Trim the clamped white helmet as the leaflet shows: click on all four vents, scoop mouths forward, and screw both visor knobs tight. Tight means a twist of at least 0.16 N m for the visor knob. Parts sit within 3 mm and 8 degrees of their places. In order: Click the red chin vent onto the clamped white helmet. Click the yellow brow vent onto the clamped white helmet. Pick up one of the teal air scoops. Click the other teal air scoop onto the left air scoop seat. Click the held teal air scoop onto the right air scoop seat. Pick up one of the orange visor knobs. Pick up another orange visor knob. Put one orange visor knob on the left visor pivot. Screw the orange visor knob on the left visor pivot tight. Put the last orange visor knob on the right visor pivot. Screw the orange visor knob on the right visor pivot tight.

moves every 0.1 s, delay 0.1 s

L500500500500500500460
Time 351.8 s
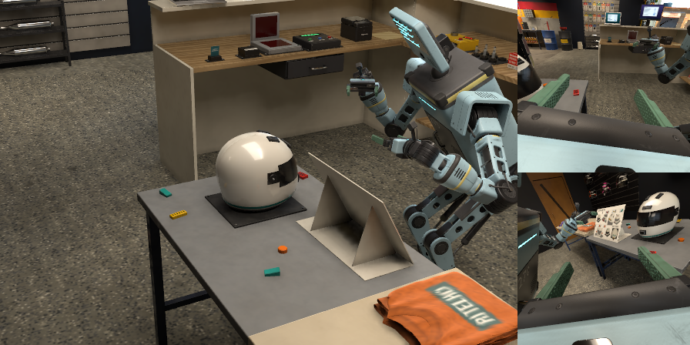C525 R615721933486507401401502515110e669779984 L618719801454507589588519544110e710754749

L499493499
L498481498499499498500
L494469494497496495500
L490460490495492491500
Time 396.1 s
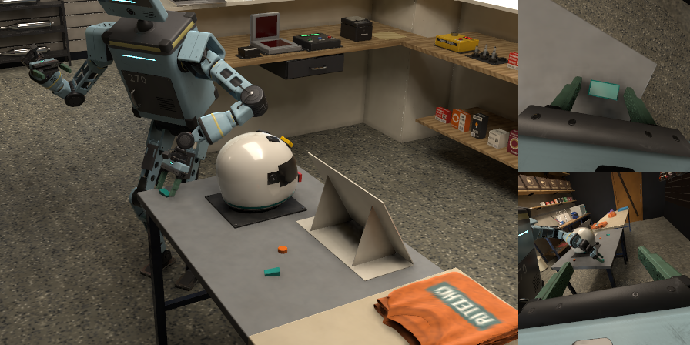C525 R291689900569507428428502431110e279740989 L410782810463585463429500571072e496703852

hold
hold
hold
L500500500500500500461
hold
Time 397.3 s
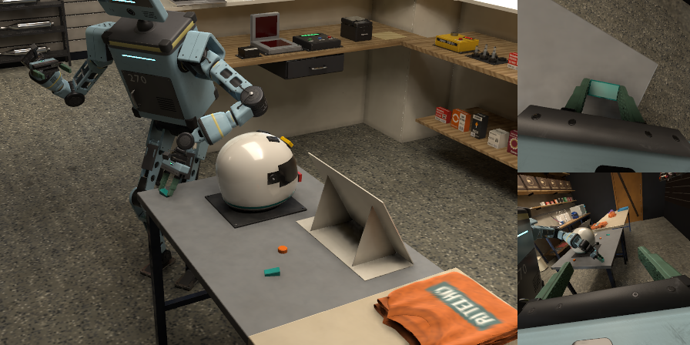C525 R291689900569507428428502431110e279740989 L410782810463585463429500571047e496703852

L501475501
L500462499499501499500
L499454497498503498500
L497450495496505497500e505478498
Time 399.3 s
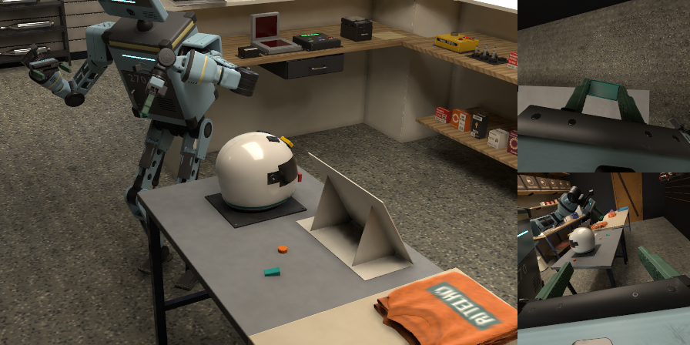C525 R291690900569507428428502431110e279740989 L398695794467579449471543585047e486679839

hold
B502499501
B507497503
B514493505
B523490508
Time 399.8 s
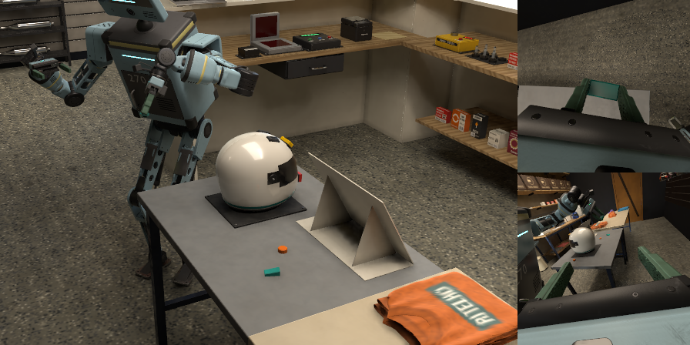C525 R290689900569507428428502431110e278740987 L398695793467579448470543585047e486679839

B531487511
B537483513
B543480515
B549478517
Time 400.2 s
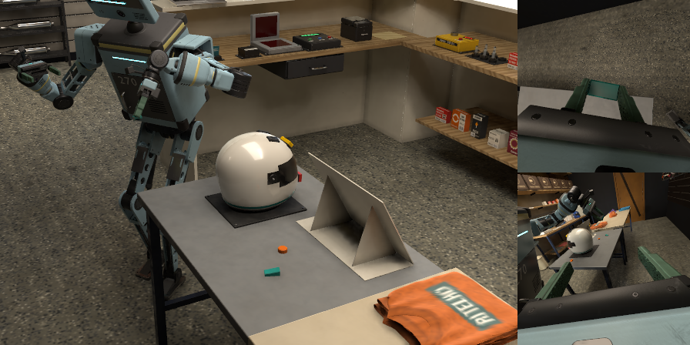C525 R281689888571508430430502429110e266740975 L392695785468579447468543584047e478679833

B553477519
B557475521
B560474522
B562473522
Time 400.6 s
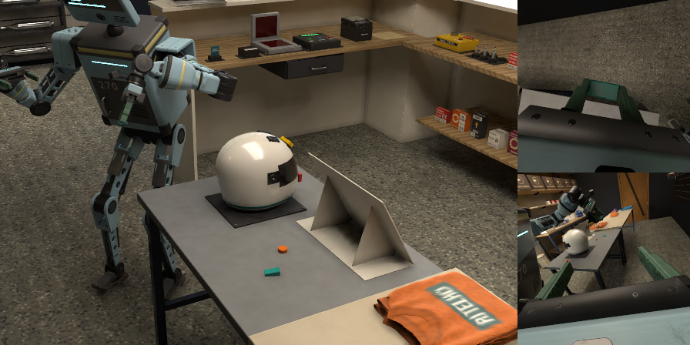C525 R265689866575507435434502425110e245740952 L382695769471579446463543582047e465679822

B563473523
B563473523
B563472523
B561473521
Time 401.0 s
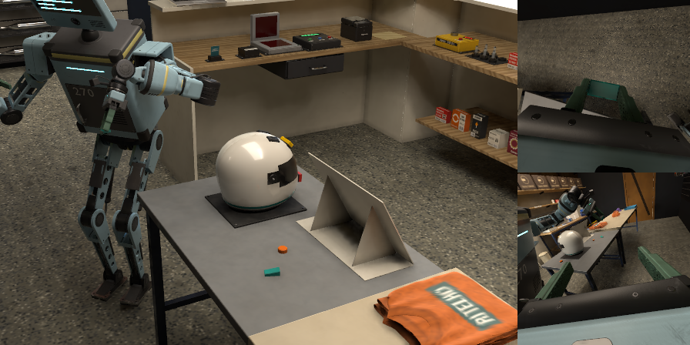C525 R248689838580507440440502420110e222740923 L371695750475579444457543579047e450679809

B557475520
B553477519
B549479518
B544481516
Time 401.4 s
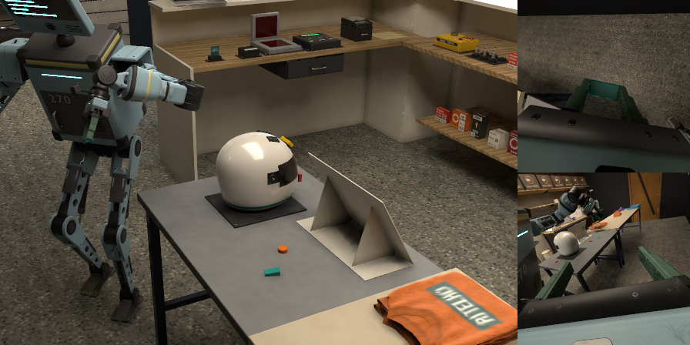C525 R233690811583507445445502417110e202740894 L362695731479579442452543577047e437679795

B538483514
B531486511
B523489508
B516492506
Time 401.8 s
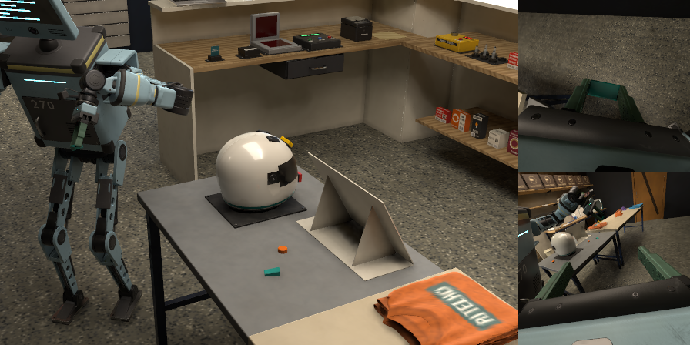C525 R225690792586507449449502414110e190740874 L356695718482579442449543575047e430679785

B508496503
B504499502
B505500506
B510500513
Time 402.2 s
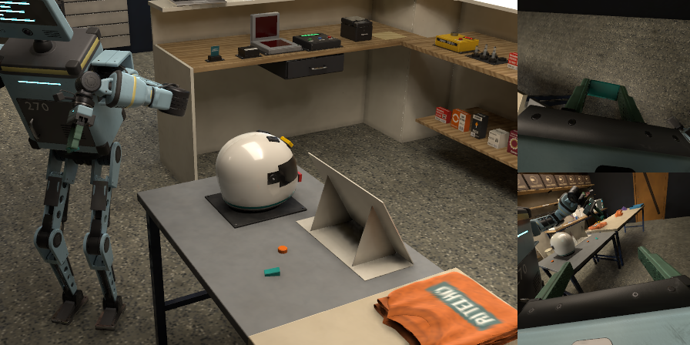C525 R223690787586507450450502414110e187740869 L355695714482579441448543574047e427679783

B516499521
B522498528
B528497534
B533498540
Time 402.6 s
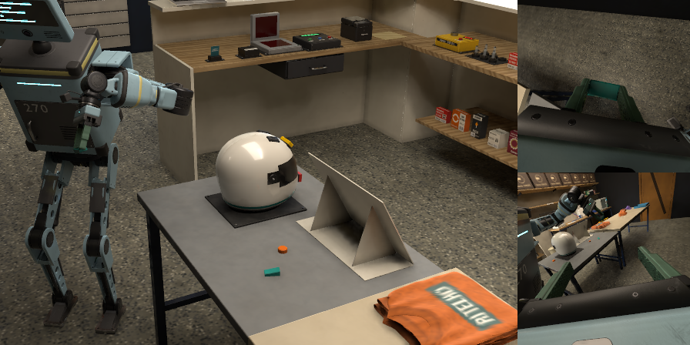C525 R226689777589507455455502411110e185740856 L363695712486579440444543570047e431679784

B537498545
B541498551
B545498557
B550498563
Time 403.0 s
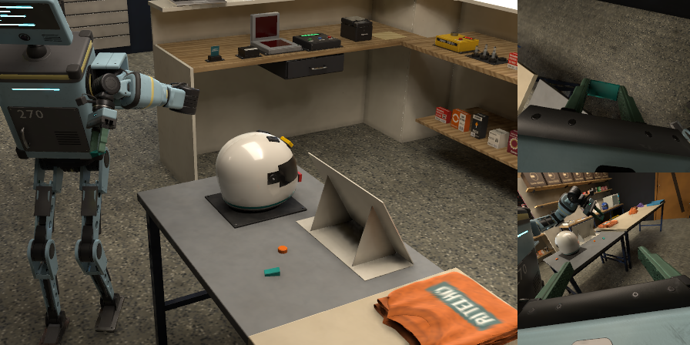C525 R235689751594507468467502405110e184740824 L379695705494579439435543562047e437679786

B553498566
B556498570
B559499574
B561499577
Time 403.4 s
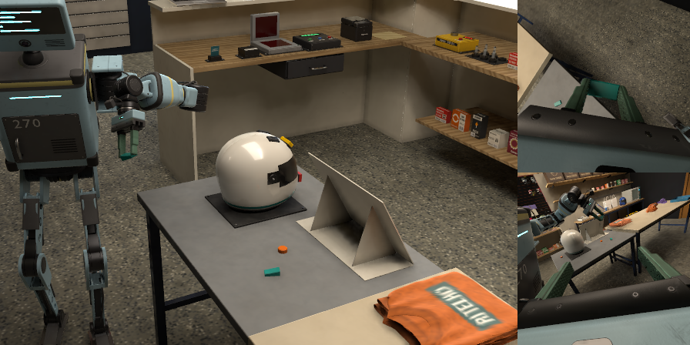C525 R254689716599507488487502401110e190740777 L405695701507579439424543548047e445679791

B563499579
B564498580
B565498582
B566499584
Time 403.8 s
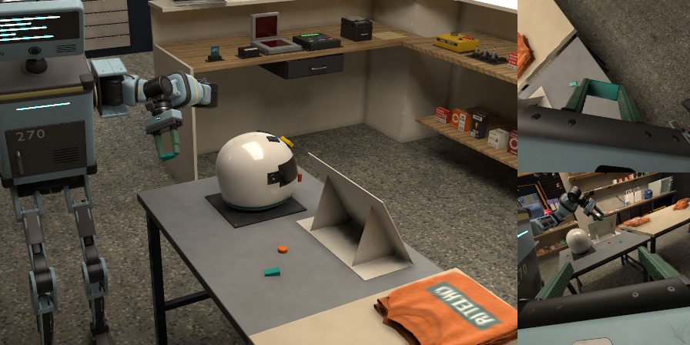C525 R287690681599507512512502401110e209740724 L437695702521579442414543528047e453679800

B567499583
B567499583
B565499582
B563499580
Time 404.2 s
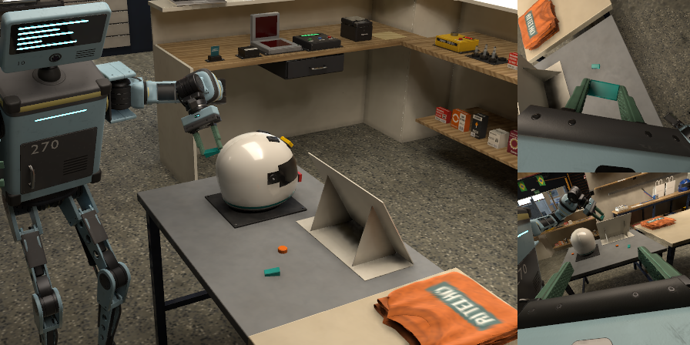C525 R329690653593507537536502407110e243740675 L469695711535579450410543505047e460679810

B561498577
B560498575
B557498571
B554498567
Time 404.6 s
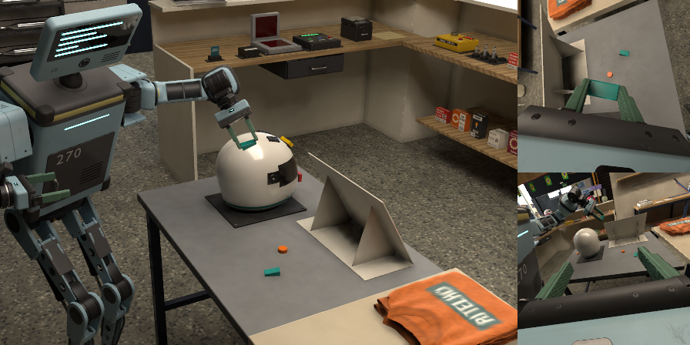C525 R374690637581507558558502418110e285740639 L495695728546579459411543484047e463679822

B550498563
B546498559
B543498554
B538498547
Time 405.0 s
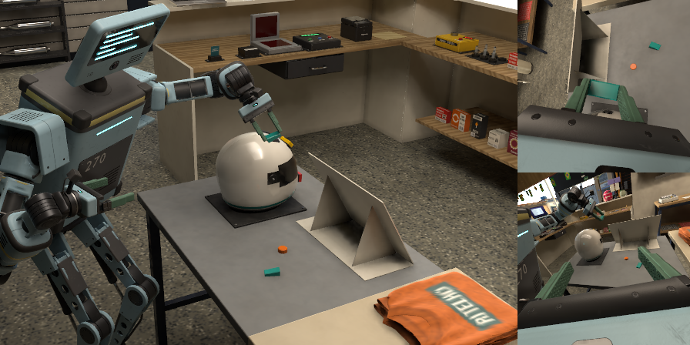C525 R412690633568507572573502431110e325740617 L514695745553579469416543467047e464679831

B533498541
B528498535
B523499529
B517499522
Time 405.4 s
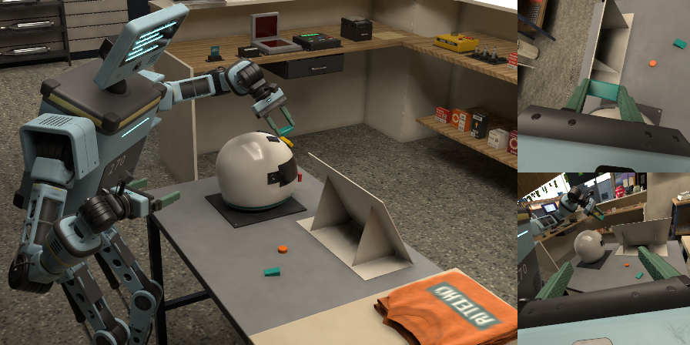C525 R438690634558507581581502441110e354740607 L524695759557579476421543456047e464679837

B512499515
B507499508
hold
hold
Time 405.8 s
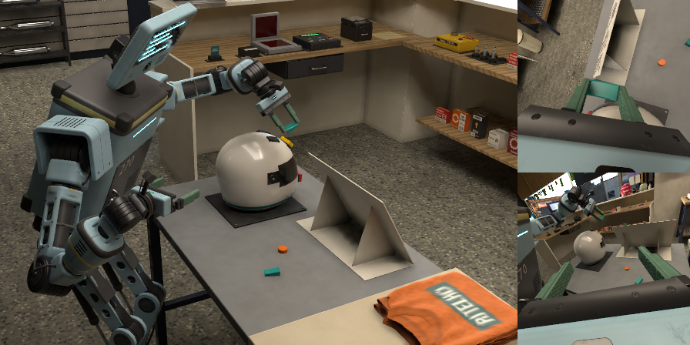C525 R448690636554507584584502445110e365740604 L528695764558579479424543452047e463679840

hold
hold
hold
R503488502500500501460
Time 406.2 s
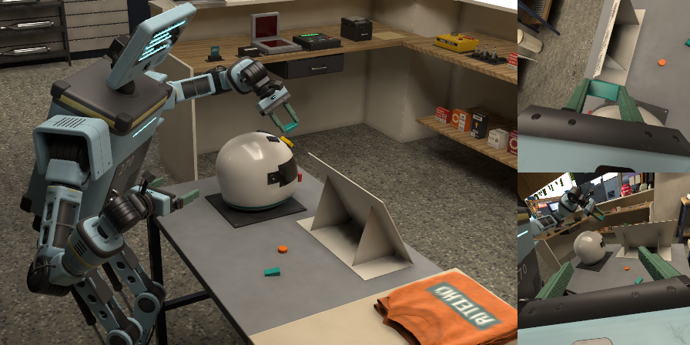C525 R448689636555507583584502445110e365740604 L528695765558579479424543452047e463679840

R507475506499501502460
R516467512495504507460
R524465517492507512460
R524474517492508513500
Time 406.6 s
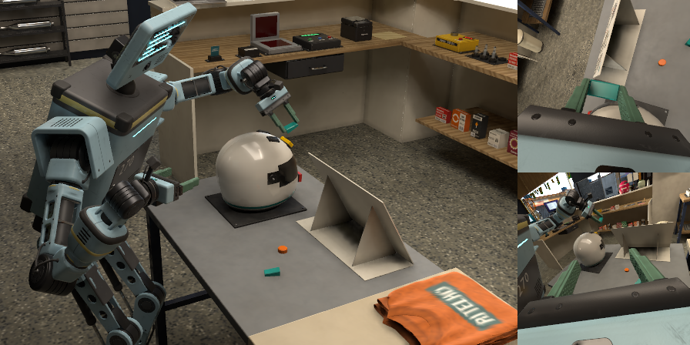C525 R452680639556513582582505443076e370732595 L528695764558579479424543452047e463679840

R521486515494508511500
R520491514495508509500
R521494515494508510500e525464487
R525500517493509511500e539474496
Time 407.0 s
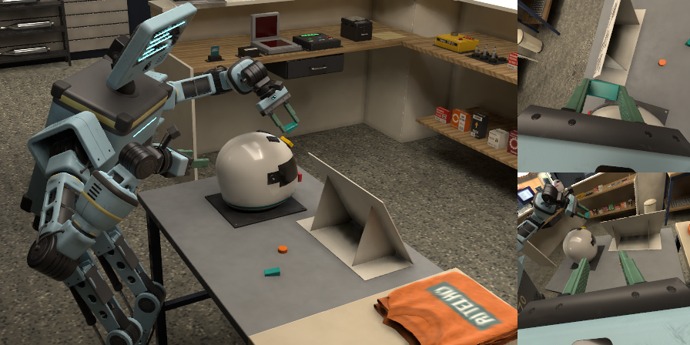C525 R462672646561531573573512433050e378708581 L528695764558579479424543452047e463679840

R528505519492510511500
R530511521492511512500
R532521523491513514500
R534531524490514514500
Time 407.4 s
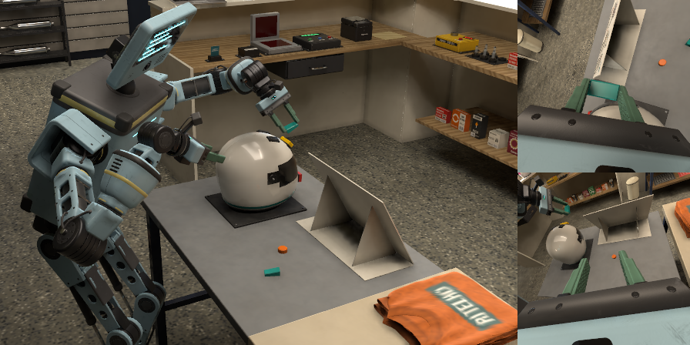C525 R473674653564550559560516421050e397699582 L528695764558579479424543452047e463679840

R532538523491513512500
R528543521492512511500
R525546518492512510500
R522549516492511509500
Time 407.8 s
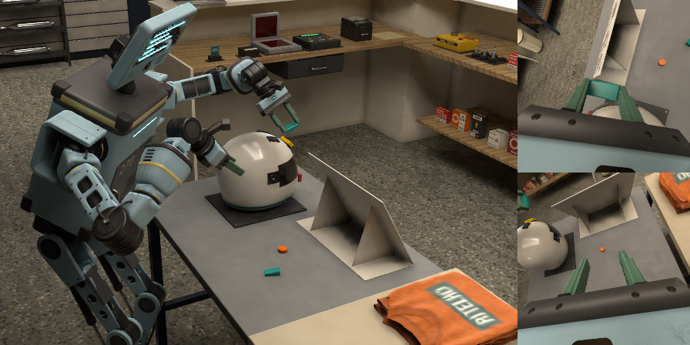C525 R487690663562568539540515410050e417698591 L528695764558579479424543452047e463679840

R520551515493510507500
R518552513494510506500
R515552511495509506500
R513553510495508505500
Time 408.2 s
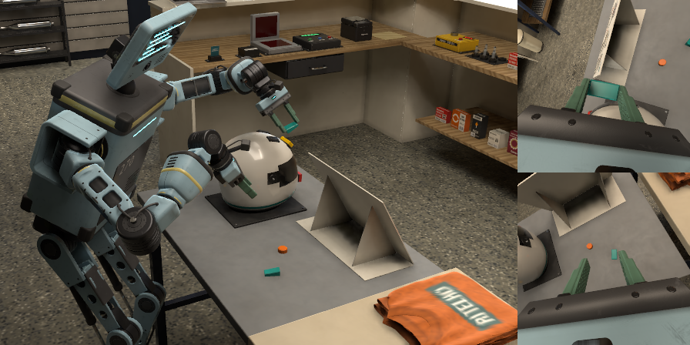C525 R497712669558578521524509403050e426704601 L528695764558579479424543452047e463679840

R512554508495507505500
R510553507496506504500
R509554507496506503500
R508554506497505503500
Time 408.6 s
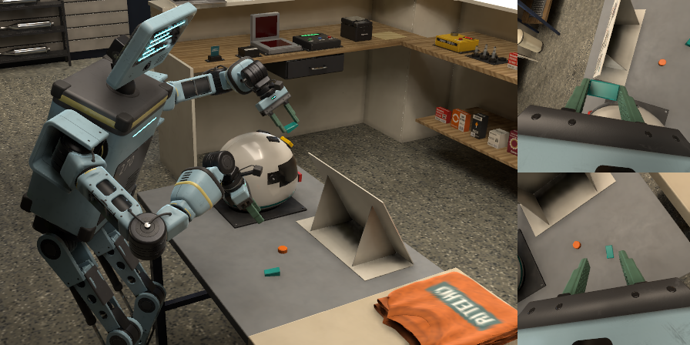C525 R502735672554584509512503401050e429713609 L528695764558579479424543452047e463679840

R508554505498503502500
R507549503
R505539502500501500500
R504526501
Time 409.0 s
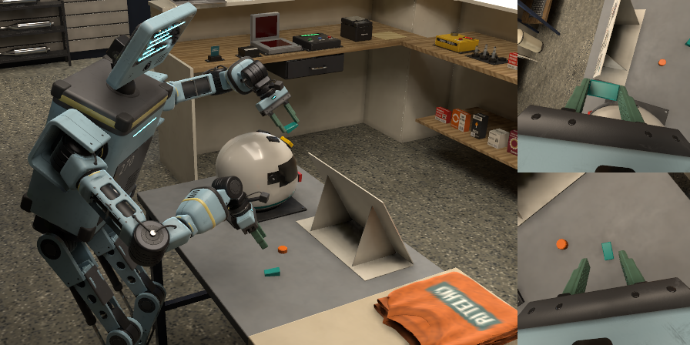C525 R506759674551586504507500400050e428722615 L528695764558579479424543452047e463679840

R502512501
hold
hold
hold
hold
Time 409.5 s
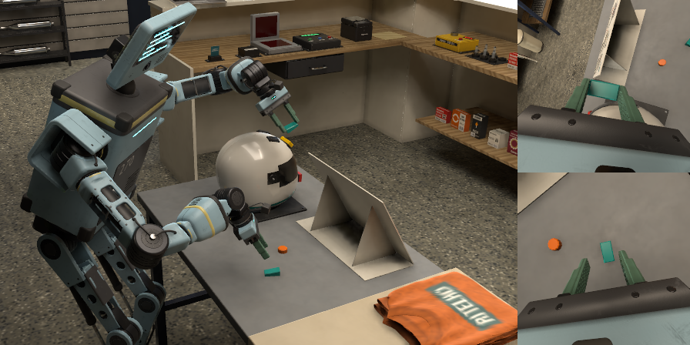C525 R507766675551586503506500400050e427725617 L528695764558579479424543452047e463679840

R505514499
R511528498
R512532499e501506509
R511528499e502505508
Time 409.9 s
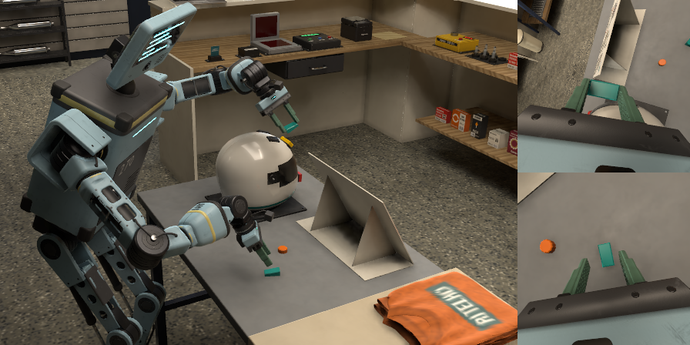C525 R510773674551586504506500400050e427726619 L528695764558579479424543452047e463679840

R508522499
R504516500
R503509500
R501506500
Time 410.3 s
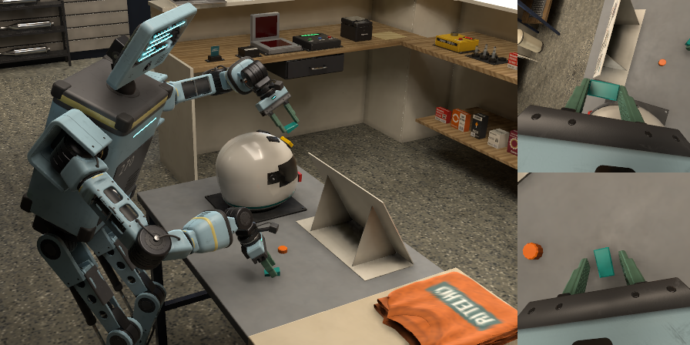C525 R513782674551586504506500400050e427729622 L528695764558579479424543452047e463679840

hold
hold
hold
R500500500499500500461
hold
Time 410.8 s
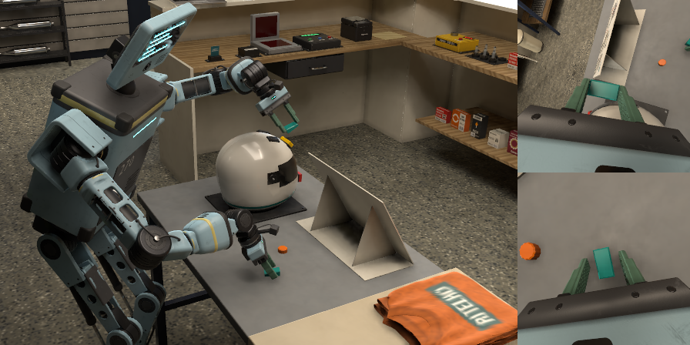C525 R513783674551586503506500400050e427729622 L528695764558579479424543452047e463679840

hold
hold
hold
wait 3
R499488498
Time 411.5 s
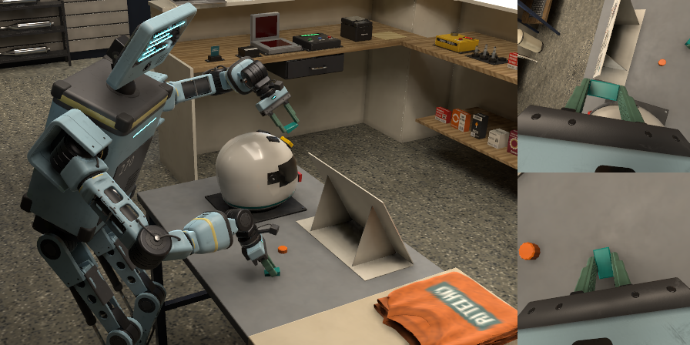C525 R513783674551586503506499400025e427729623 L528695764558579479424543452047e463679840

R498475496
R498462492501501500500
R498453487502501501500
R499448483502501502500
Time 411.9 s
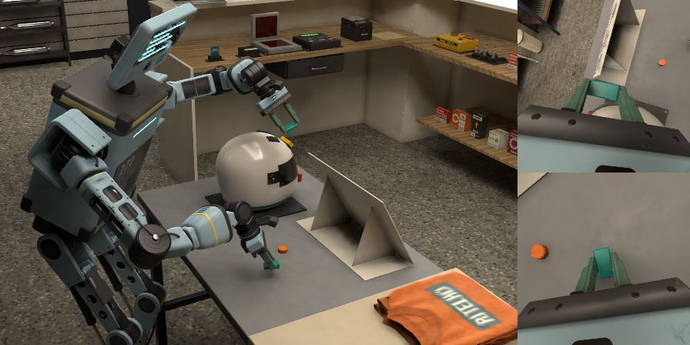C525 R513773672552586503506500400025e427726619 L528695764558579479424543452047e463679840

R500449482503502503500
R500449481504502503500
R500450481504502503500
R501449481504503504500e506473487
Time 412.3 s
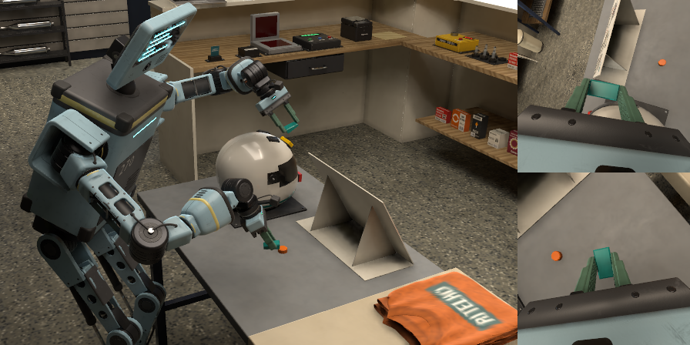C525 R512750664549587506503505400025e429717611 L528695764558579479424543452047e463679840

R501448484505503504500
R502447486505504504500
R502450489506504505500
R501458493505503505500
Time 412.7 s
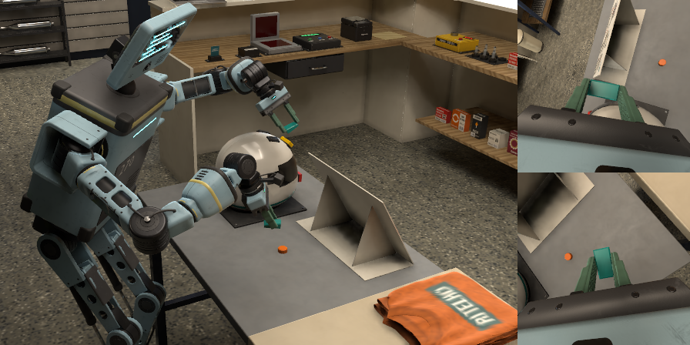C525 R512728657545589510498512401025e432705607 L528695764558579479424543452047e463679840

R501470497504503504500
R501484499
hold
hold
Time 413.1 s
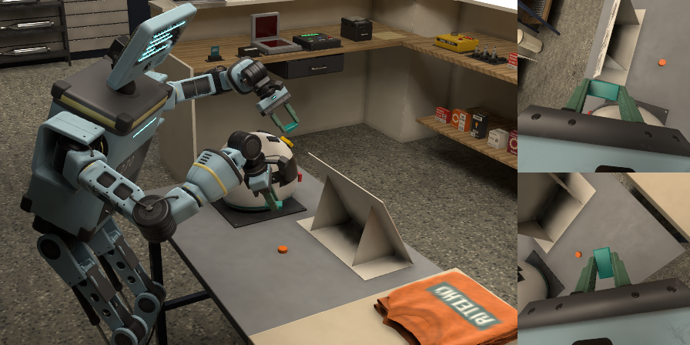C525 R513714655540590514493518402025e435698607 L528695764558579479424543452047e463679840

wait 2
B499500500
B494496504
B486489512
B477481520
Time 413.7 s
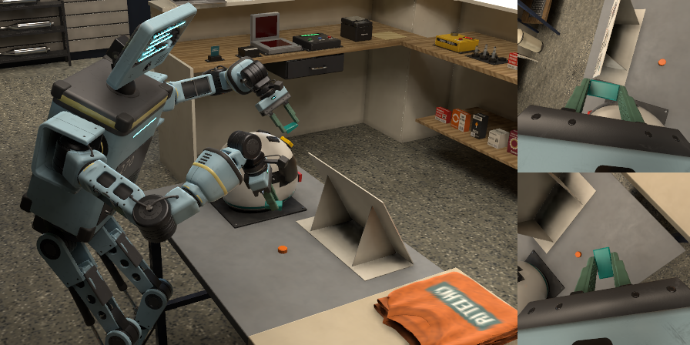C525 R512714656540591514493518402025e434698607 L527695765558579479424543452047e462679840

B469475526
B463470531
B460467535
B460467536
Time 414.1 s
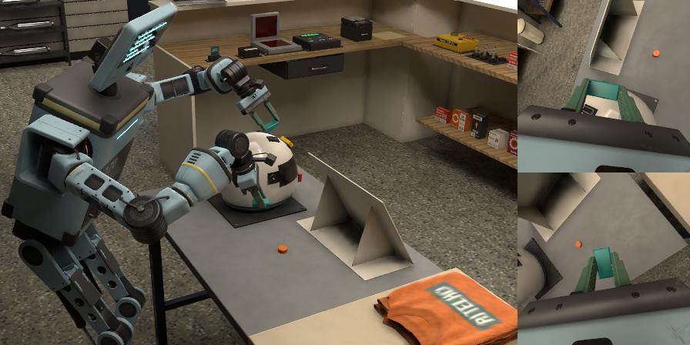C525 R502714659539591517501518402025e428698605 L508695769559579484428543446047e438679839

B461468534
B465471530
B470476526
B478483519
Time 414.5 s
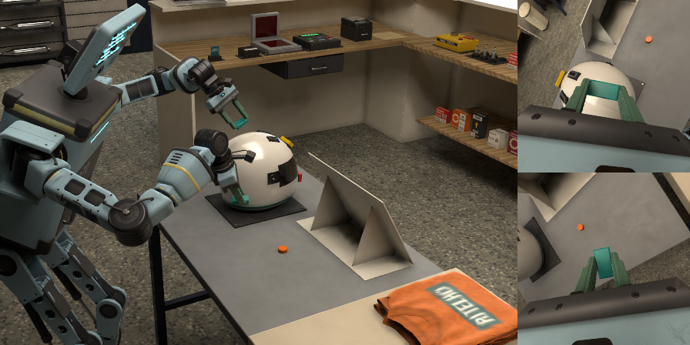C525 R487714663537590521511518402025e420698602 L482695773561579490434543439047e405679836

B488490511
B498497506
B507503511
B515506524
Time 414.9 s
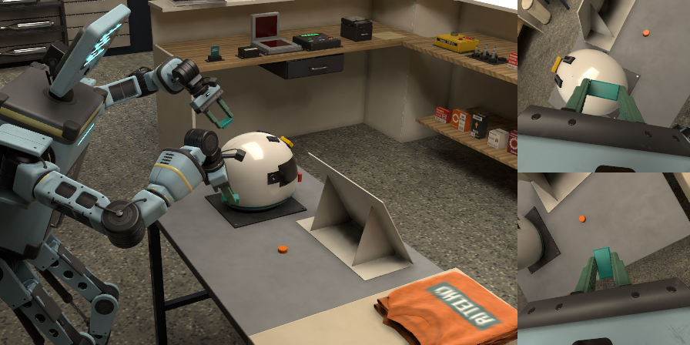C525 R482713664536590523515518403025e418698600 L472695774561579493437544436047e393679833

B523508539
B530511551
B535513560
B538515567
